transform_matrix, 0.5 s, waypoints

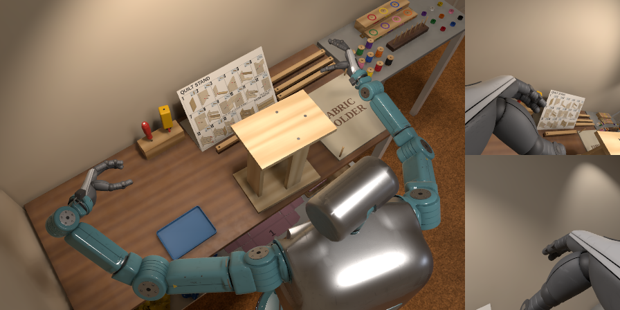R 746 -319 1180, 71 64 -29, 69 -56 45, 96, tips 15 -12 123, 21 106 124, 4 106 125. L 436 520 1320, 11 -95 -30, -96 -17 21, 64, tips 15 -7 124, 21 -86 125, 4 -86 125. Base. Camera -223 401 2397, 48 -16 -86, -34 -94 -2
right matrix: -0.126 0.693 0.709 0.746 0.516 -0.565 0.644 -0.319 0.847 0.448 -0.287 1.180; gripper: 0.096; thumb: 0.015 -0.012 0.123; index: 0.021 0.106 0.124; middle: 0.004 0.106 0.125
left matrix: 0.253 -0.962 0.105 0.436 -0.268 -0.174 -0.948 0.520 0.930 0.211 -0.302 1.320; gripper: 0.064; thumb: 0.015 -0.007 0.124; index: 0.021 -0.086 0.125; middle: 0.004 -0.086 0.125
base: 0.000 0.000 0.000

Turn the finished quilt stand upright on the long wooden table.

right matrix: 0.079 0.948 0.308 0.684 0.368 -0.314 0.875 -0.270 0.927 0.044 -0.373 1.067; thumb: 0.016 -0.012 0.123; index: 0.022 0.106 0.124; middle: 0.004 0.107 0.125
left index: 0.021 -0.087 0.125
